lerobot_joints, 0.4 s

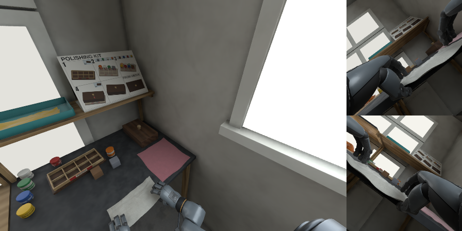R joints -14 21 -32 88 5 21 7, 496 -109 9, 66 39 -65, 56 32 76, 30, tips 17 22 124, 25 68 125, 6 69 125, -15 70 121. L joints 15 28 -86 79 -67 -88 126, 437 66 7, 75 15 -65, -64 -11 -76, 34, tips 17 -21 123, 26 -70 124, 6 -72 124, -15 -70 121. Torso joints 725. Base. Head -25 32. Camera 131 -38 721, 77 -36 -53, -42 -91 0
{"right_j1.pos": -13.7, "right_j2.pos": 21.5, "right_j3.pos": -32.1, "right_j4.pos": 88.2, "right_j5.pos": 5.0, "right_j6.pos": 21.2, "right_j7.pos": 6.8, "right_grip.pos": 31, "right_thumb_x.pos": 16.7, "right_thumb_y.pos": 22.2, "right_thumb_z.pos": 124.0, "right_index_x.pos": 25.4, "right_index_y.pos": 68.1, "right_index_z.pos": 124.9, "right_middle_x.pos": 5.6, "right_middle_y.pos": 69.4, "right_middle_z.pos": 124.6, "right_ring_x.pos": -14.6, "right_ring_y.pos": 69.6, "right_ring_z.pos": 120.7, "left_j1.pos": 15.3, "left_j2.pos": 28.0, "left_j3.pos": -86.4, "left_j4.pos": 79.5, "left_j5.pos": -67.3, "left_j6.pos": -87.6, "left_j7.pos": 125.6, "left_grip.pos": 35, "left_thumb_x.pos": 16.9, "left_thumb_y.pos": -21.0, "left_thumb_z.pos": 123.3, "left_index_x.pos": 25.7, "left_index_y.pos": -70.5, "left_index_z.pos": 124.4, "left_middle_x.pos": 5.6, "left_middle_y.pos": -72.0, "left_middle_z.pos": 124.1, "left_ring_x.pos": -14.6, "left_ring_y.pos": -69.6, "left_ring_z.pos": 120.8, "t1.pos": 724.6, "forward.pos": 0.0, "left.pos": 0.0, "turn_left.pos": 0.0, "pan.pos": -25.1, "tilt.pos": 32.0}

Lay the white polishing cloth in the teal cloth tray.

{"right_j1.pos": -14.7, "right_j2.pos": 22.1, "right_j3.pos": -31.9, "right_j4.pos": 90.1, "right_j5.pos": 4.7, "right_j6.pos": 20.6, "right_j7.pos": 7.0, "right_grip.pos": 14, "right_thumb_x.pos": 16.8, "right_thumb_y.pos": 29.9, "right_thumb_z.pos": 124.0, "right_index_x.pos": 24.1, "right_index_y.pos": 58.3, "right_index_z.pos": 125.0, "right_middle_x.pos": 5.6, "right_middle_y.pos": 61.3, "right_middle_z.pos": 124.6, "right_ring_x.pos": -14.3, "right_ring_y.pos": 62.7, "right_ring_z.pos": 120.7, "left_j1.pos": 14.9, "left_j2.pos": 28.6, "left_j3.pos": -86.4, "left_j4.pos": 81.2, "left_j5.pos": -67.6, "left_j6.pos": -88.1, "left_j7.pos": 124.7, "left_grip.pos": 23, "left_thumb_x.pos": 16.9, "left_thumb_y.pos": -26.1, "left_thumb_z.pos": 123.4, "left_index_x.pos": 25.4, "left_index_y.pos": -64.0, "left_index_z.pos": 124.4, "left_middle_x.pos": 5.6, "left_middle_y.pos": -65.5, "left_middle_z.pos": 124.1, "left_ring_x.pos": -14.3, "left_ring_y.pos": -61.3, "left_ring_z.pos": 120.9, "t1.pos": 724.6, "forward.pos": 0.1, "left.pos": 0.0, "turn_left.pos": 0.0, "pan.pos": -25.1, "tilt.pos": 32.0}
